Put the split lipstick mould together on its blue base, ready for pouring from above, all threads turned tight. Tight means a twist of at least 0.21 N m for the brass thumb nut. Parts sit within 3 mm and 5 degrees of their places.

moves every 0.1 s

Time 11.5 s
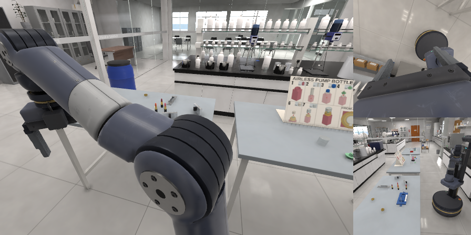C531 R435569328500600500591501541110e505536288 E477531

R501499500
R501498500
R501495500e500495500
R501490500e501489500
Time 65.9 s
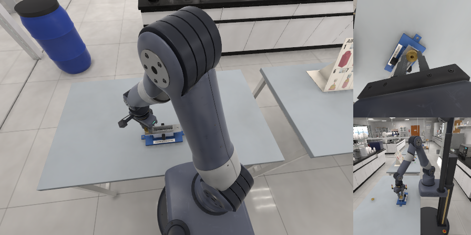C559 R466665337500600500422500563029e503538303 E493558

R501501499500559500500
R501501499500559500500
R501501499500560500500
R501501499501558500500
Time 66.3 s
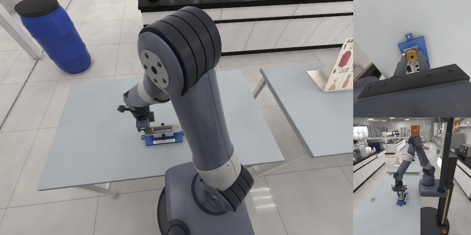C559 R466665337500600500500500600029e503538303 E493558

R500501499501558500500
R500500499500559500500
R500500499500558501500
R500500500500558501500
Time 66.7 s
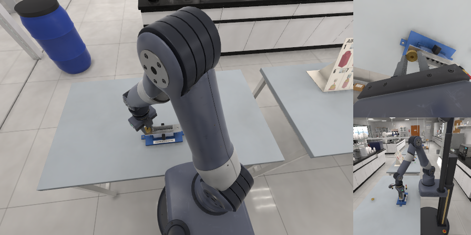C559 R466665336500600500577500564029e503538303 E493558

R500500500500559501500
R500500500500559500500
R500500500501558500500
R500500500501558500500
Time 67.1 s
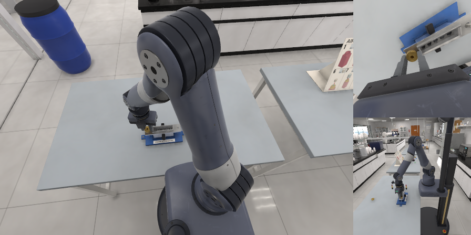C559 R466665336501600500598499480029e503538303 E493558

R501500500501558501500
R501500500501559501500
R501500500500557500500
R501500500500558500500
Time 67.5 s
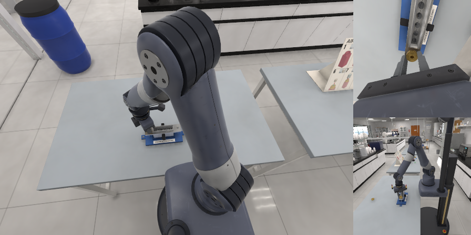C559 R466665337500600500547500412029e503538303 E493558

R501500500501559500500
R501500500501558500500
R501500500501554500500
R501500500501534500500
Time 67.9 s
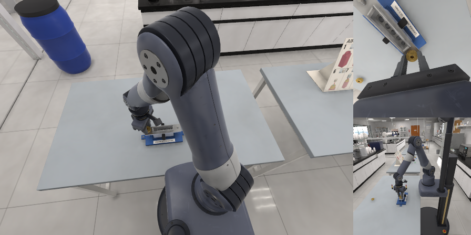C559 R466665337500600500464500407029e503538303 E493558

R501500500500512500500
hold
hold
R501500500501500501510
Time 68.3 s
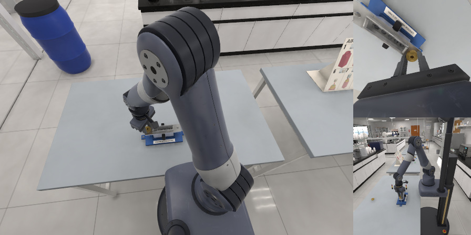C559 R466665337500600500454500411029e503538303 E493558

R501500500501500501508
R501500500500500500500
hold
R501499499500487500500
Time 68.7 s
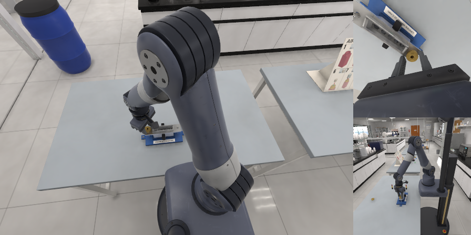C559 R466665337500600500454500411037e503538303 E493558

R501499499500463500500
R501499500500447500500
R501499500500442500500
R501499500499442500500
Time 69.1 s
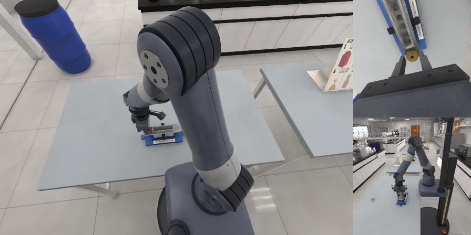C559 R466665337500600500521500402037e503538303 E493558

R501499499499441500500
R501500500500442500500
R501500500500442500500
R501499499500442500500
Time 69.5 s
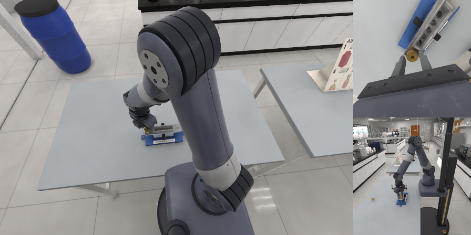C559 R466665337500600500589500455037e503538303 E493558

R501499499500442500500
R501499500500442500500
R501500500499442500500
R501499500499442500500
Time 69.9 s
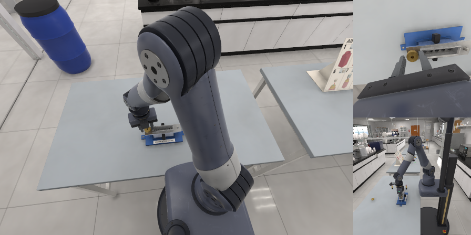C559 R466665337500600500591500540037e503538303 E493558

R501499500500442500500
R501499500500442500500
R502500499500442500500
R501500499500442500500
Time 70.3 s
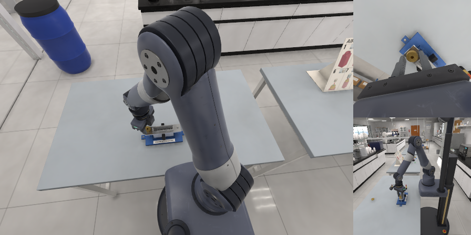C559 R466665337500600500526500597037e503538303 E493558

R501499500500443500500
R501499500500441500500
R501499500500442500500
R501499499500443500500
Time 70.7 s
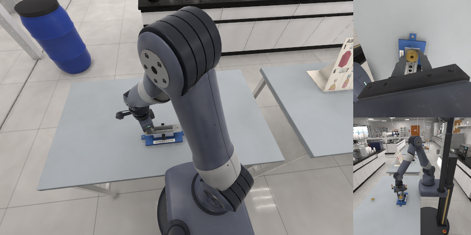C559 R466665337500600500442500582037e503538303 E493558

R501499499500442500500
R501499500500442500500
R501500500500442500500
R501500500500442500500
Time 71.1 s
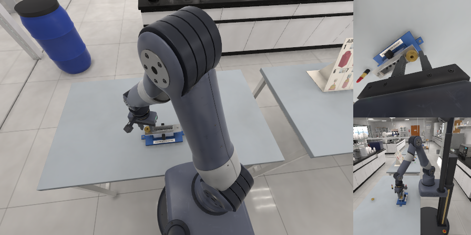C559 R466665337500600500400500506037e503538303 E493558

R501499500500443500500
R501499500500456500496
R501499499500479500500
R501499499500494500496
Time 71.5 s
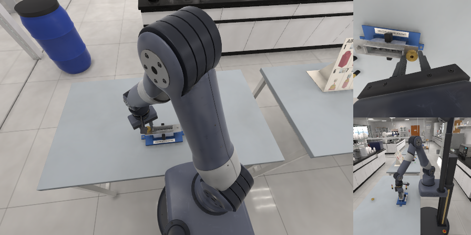C559 R466665337500600500415500447033e503538303 E493558

R501499500500500500496
R501500500500501500496
R501500500500500500496
hold
R501500500500500500496
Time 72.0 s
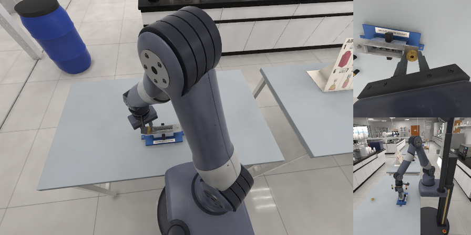C559 R466665337500600500416500446029e503538303 E493558

R501500500500514500500
R501500500500537500500
R501500500500552500500
R501500500501557500500
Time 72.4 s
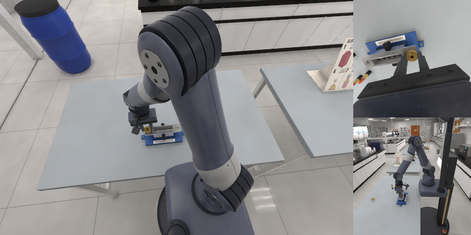C559 R466665337500600500400500490029e503538303 E493558

R501500500501559500500
R501500500501558500500
R501500500500559500500
R501500500500558501500
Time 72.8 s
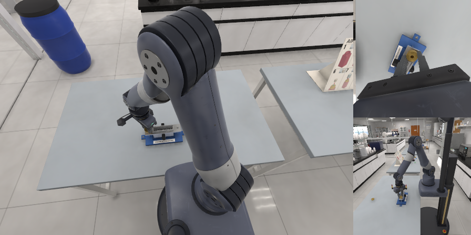C559 R466665337500600500430500571029e503538303 E493558

R501500500501558501500
R501500500501558500500
R501500500500559500500
R501500500500557500500
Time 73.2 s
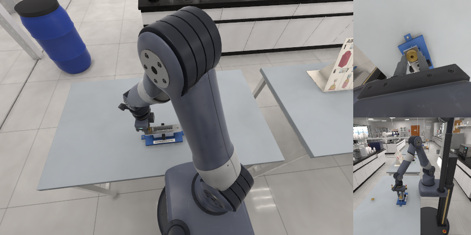C559 R466665337500600500512500599029e503538303 E493558

R501500500501558500500
R501500500501558500500
R501500500501558501500
R501500500500558501500
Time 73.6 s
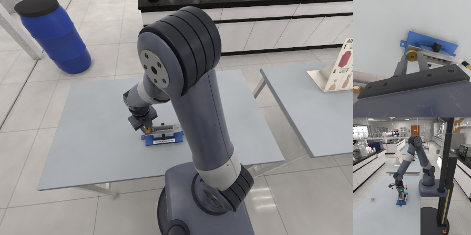C559 R466665337500600500584500554029e503538303 E493558

R501500500500558500500
R501500500500558500500
R501500500501558500500
R501500500501559500500
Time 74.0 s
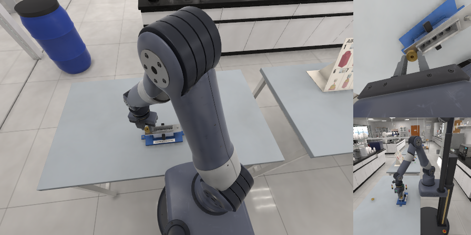C559 R466665337500600500595500469029e503538303 E493558

R501500500500558500500
R501500500500559501500
R501500500501559500500
R501500500501559500500
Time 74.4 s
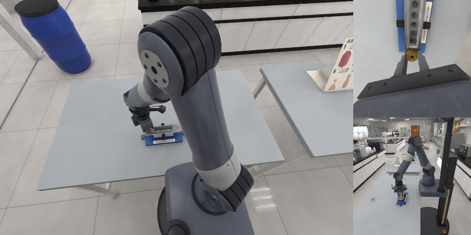C559 R466665337500600500535500406029e503538303 E493558

R501500500501557500500
R501499500500557501500
R501499500500545500500
R501499500501522500500
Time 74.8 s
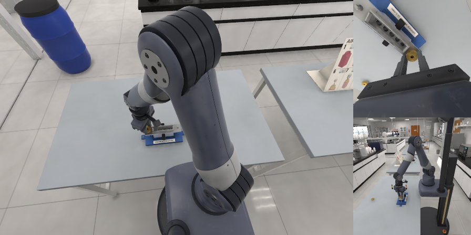C559 R466665337500600500458500409029e503538303 E493558

R501499500501506500500
hold
R501499500500500500500
hold
hold
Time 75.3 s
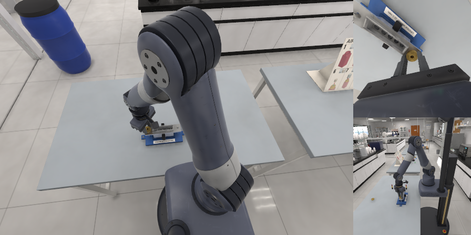C559 R466665337500600500453500412029e503538303 E493558

R501499500500500500510
R501499500500500500508
hold
R501500499
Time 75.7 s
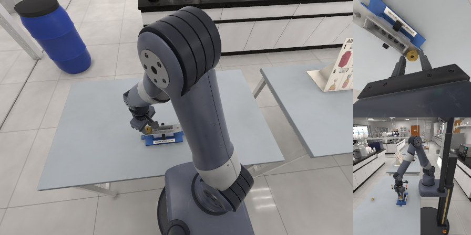C559 R466665337500600500453500412037e503538303 E493558

R501500499500487500500
R501500499500463500500
R501499500500447500500
R501499500500443500500
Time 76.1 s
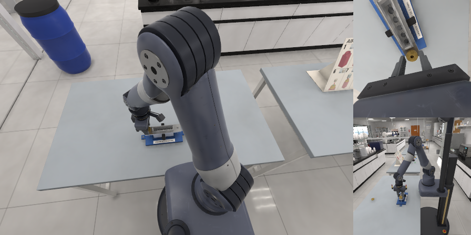C559 R466665337500600500510500400037e503538303 E493558

R501499500500442500500
R501500500499441500500
R501500500499441500500
R501499500500443500500
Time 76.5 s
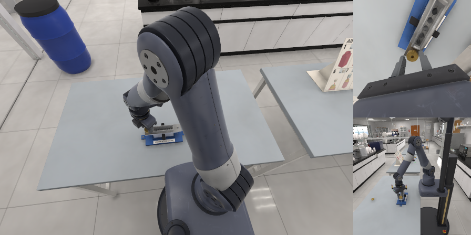C559 R466665337500600500584500445037e503538303 E493558

R501499499500442500500
R501499499500442500500
R501500500499442500500
R501500500499442500500
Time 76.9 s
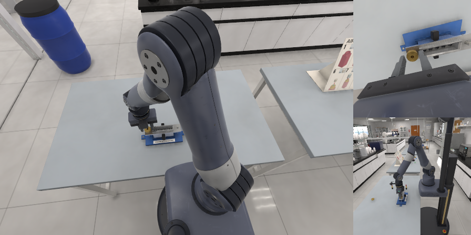C559 R466665337500600500596500530037e503538303 E493558

R501499500500442500500
R501499499500441500500
R501499499500442500500
R501500500500442500500
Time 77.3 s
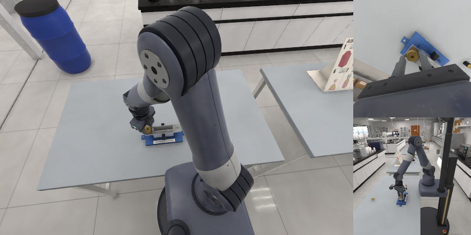C559 R466665337500600500537500593037e503538303 E493558

R501500500500442500500
R501499500500442500500
R501499500500442500500
R502499500500442500500
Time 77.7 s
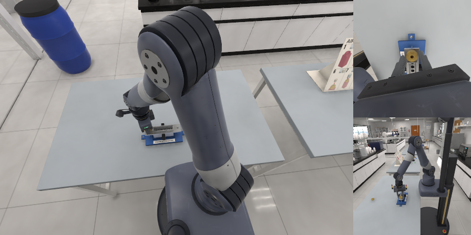C559 R466665337500600500452500588037e503538303 E493558

R501500499500441500500
R501500499500441500500
R501499500500442499500
R501499500500443500500
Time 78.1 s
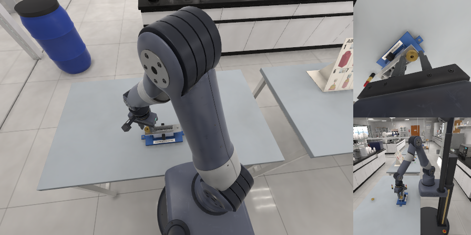C559 R466665337500600500402500518037e503538303 E493558

R501499500500441500500
R501499500500442500500
R501500499500455500496
R501500499500479500500
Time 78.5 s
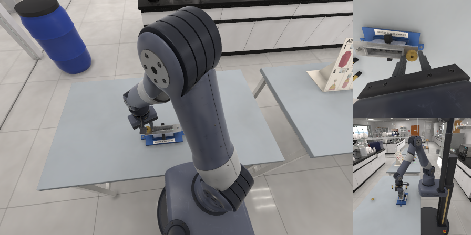C559 R466665336500600500415500447033e503538303 E493558

R501499500500495500496
R501499500500500500496
R501499500500500500496
hold
R501499500500500500496
hold
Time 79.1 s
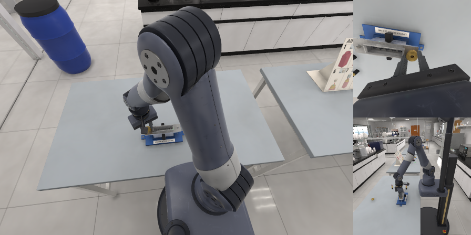C559 R466665337500600500416500446029e503538303 E493558

R501499500500514500500
R501500500500537500506
R501500500500552500500
R501500500501557500500
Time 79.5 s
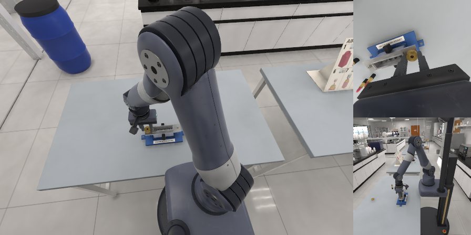C559 R466665337500600500400500502029e503538303 E493558

R501500500501559500500
R501500500500558500500
R501500500500559501500
R501500500501559500500
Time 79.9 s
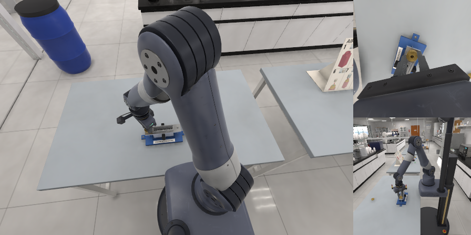C559 R466665337500600500438500579029e503538303 E493558

R501500500501559500500
R501499500501558500500
R501499500500558501500
R501499500500559501500
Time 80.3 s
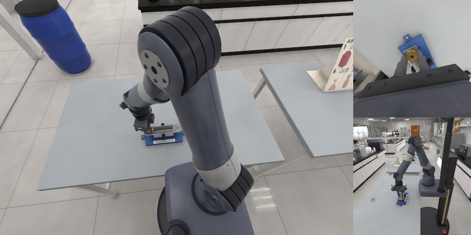C559 R466665337500600500521500598029e503538303 E493558

R501499500501560500500
R501499500500559500500
R501500500500558500500
R501500500501559500500
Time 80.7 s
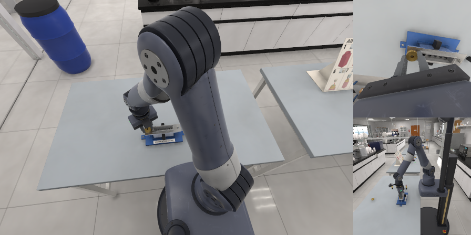C559 R466665337500600500590500544029e503538303 E493558

R501500500501559500500
R501500500501558500500
R501500500500558500500
R501499500500557500500
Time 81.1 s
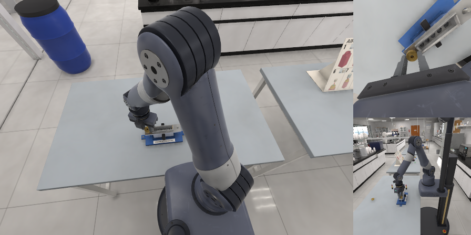C559 R466665337500600500591500459029e503538303 E493558

R501499500501559500500
R501499500501558500500
R501499500501557501500
R501499500501558501500
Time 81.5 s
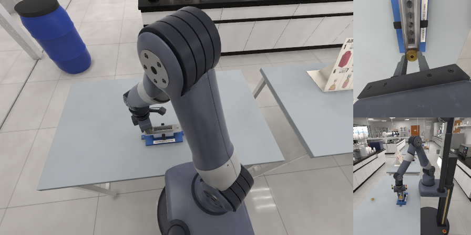C559 R466665337500600500526500403029e503538303 E493558

R501500500500558500500
R501500500500558500500
R501500500500546500500
R501500500501521500500
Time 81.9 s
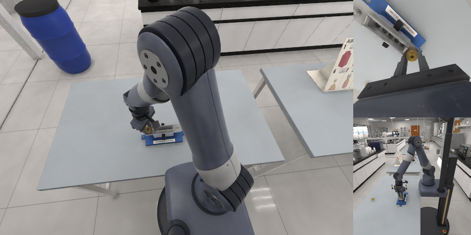C559 R466665337500600500455500411029e503538303 E493558

hold
hold
hold
R501499500500500500510
R501499500500500500508
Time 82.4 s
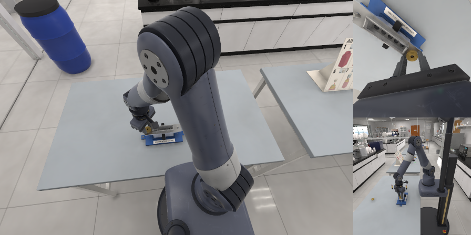C559 R466665337500600500453500412036e503538303 E493558

hold
hold
R501500499500487500500
R501500499500463500500
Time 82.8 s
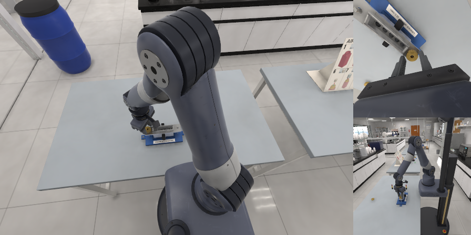C559 R466665337500600500468500405037e503538303 E493558

R501500500500446500500
R501499500500443500500
R501499500499443500500
R501499499499441500500
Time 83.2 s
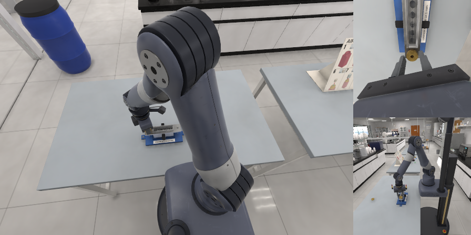C559 R466665337500600500551500414037e503538303 E493558

R501500500500441500500
R501500500500441500500
R501499499499442500500
R501499499499443500500
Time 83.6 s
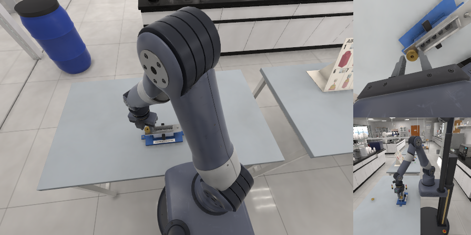C559 R466665336500600500599500486037e503538303 E493558

R501499500500442500500
R501500500500442500500
R501499500500443500500
R501499500500442500500
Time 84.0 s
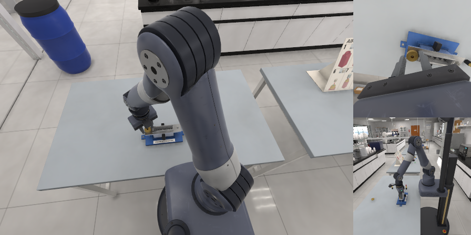C559 R466665337500600500574500568037e503538303 E493558

R501499500499442500500
R501500499499441500500
R501500500500443500500
R501499500500442500500
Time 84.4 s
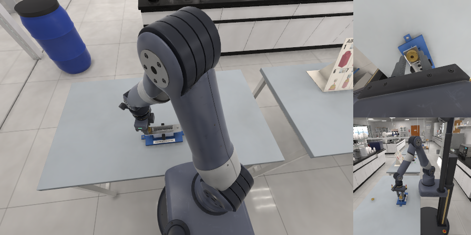C559 R466665337500600500494500600037e503538303 E493558

R501499499500442500500
R501499499500442500500
R501500500500441500500
R501500500500441500500
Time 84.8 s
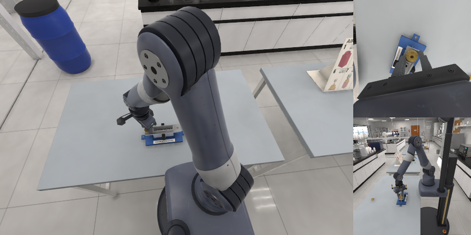C559 R466665337500600500419500558037e503538303 E493558

R501499500500441500500
R501499500500442500500
R501499500500443500500
R501500499500441500500
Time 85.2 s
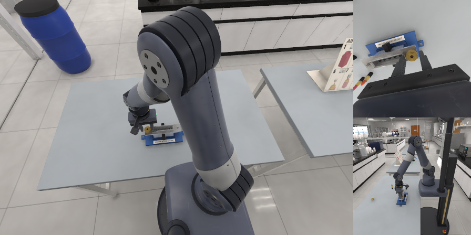C559 R466665337500600500403500475037e503538303 E493558

R501500499500455500496
R501499500500478500500
R501499500500495500496
R502499500500500500496
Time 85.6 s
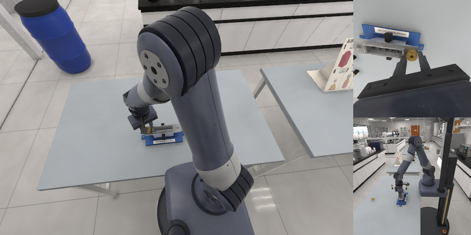C559 R466665337500600500416500446030e503538303 E493558

hold
R501500499500500500496
hold
R501500499500500500496
R501500499500514500500
R501500499500537500500
